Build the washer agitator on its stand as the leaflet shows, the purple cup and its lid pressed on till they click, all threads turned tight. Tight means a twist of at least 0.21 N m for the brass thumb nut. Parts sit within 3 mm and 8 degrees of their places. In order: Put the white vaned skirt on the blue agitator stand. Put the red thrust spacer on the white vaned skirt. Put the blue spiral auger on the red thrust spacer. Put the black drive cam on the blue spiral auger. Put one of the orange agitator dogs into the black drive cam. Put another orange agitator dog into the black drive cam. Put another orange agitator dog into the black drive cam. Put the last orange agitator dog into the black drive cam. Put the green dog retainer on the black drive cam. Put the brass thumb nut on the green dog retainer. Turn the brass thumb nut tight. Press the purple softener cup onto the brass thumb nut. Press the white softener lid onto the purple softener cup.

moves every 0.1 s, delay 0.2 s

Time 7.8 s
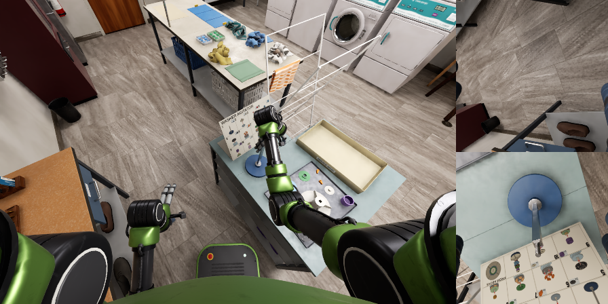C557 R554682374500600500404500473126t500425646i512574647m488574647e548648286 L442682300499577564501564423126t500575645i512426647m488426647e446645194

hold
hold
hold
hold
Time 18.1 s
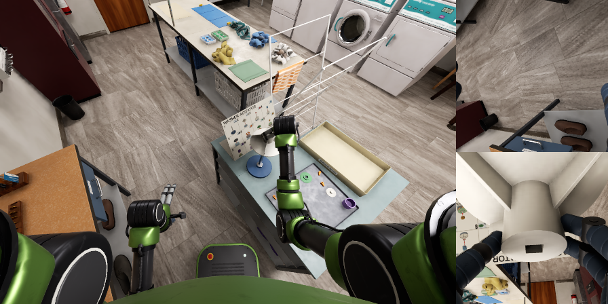C557 R553673386475589539416499446048t500468645i512533646m488532646e554653273 L442682300499577564501564423126t500575645i512426647m488426647e448645193

hold
hold
hold
R500501498500502500500
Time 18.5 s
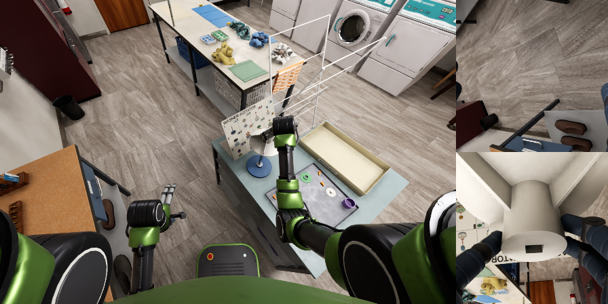C557 R552673386474589539416499446048t500468645i512533646m488532646e554653274 L442682300499577564501564423126t500575645i512426647m488426647e447645193

R501506497500503501500
R501515497
R501522497500502501500
R500524498
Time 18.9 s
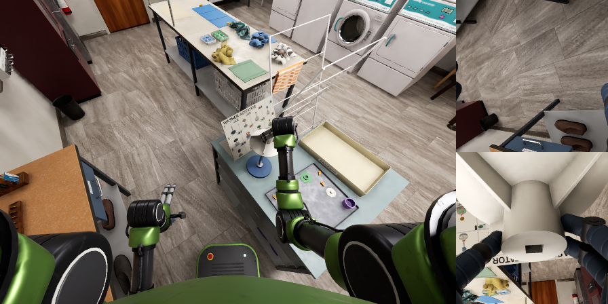C557 R552675386475588539415499448048t500468645i512533646m488532646e554653273 L442682300499577564501564423126t500575645i512426647m488426647e448645193

R500523498
R500523498
R500526498
R500533498
